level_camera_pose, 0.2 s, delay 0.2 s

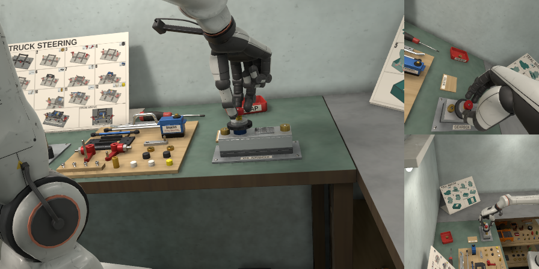R 48 282 944, 2 100 2, 50 -3 86, 29, tips 21 41 177, 34 91 178, 9 92 178, -14 57 91, -31 57 81. Base. Camera 400, -4 34 94, 99 11 0
R512571486502600502550497586029t500500500i500500500m500500500r500500500l500500500 B500500500

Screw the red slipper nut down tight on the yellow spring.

R512570486501600502514498599029i500501500m500499500r500500501l501499502
